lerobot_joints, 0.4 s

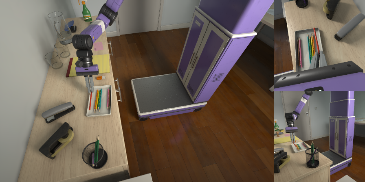R joints 25 35 -91 98 -141 71 -20, 684 363 55, 8 42 -90, 100 -4 7, 7. Torso joints 512. Camera 512 894 649, -11 -62 -78, -98 19 -1
{"j1.pos": 25.5, "j2.pos": 34.6, "j3.pos": -90.6, "j4.pos": 97.5, "j5.pos": -140.7, "j6.pos": 70.6, "j7.pos": -19.7, "grip.pos": 6, "t1.pos": 512.3}

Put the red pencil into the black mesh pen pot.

{"j1.pos": 20.3, "j2.pos": 45.0, "j3.pos": -91.8, "j4.pos": 108.5, "j5.pos": -142.1, "j6.pos": 73.7, "j7.pos": -30.4, "grip.pos": 0, "t1.pos": 512.5}
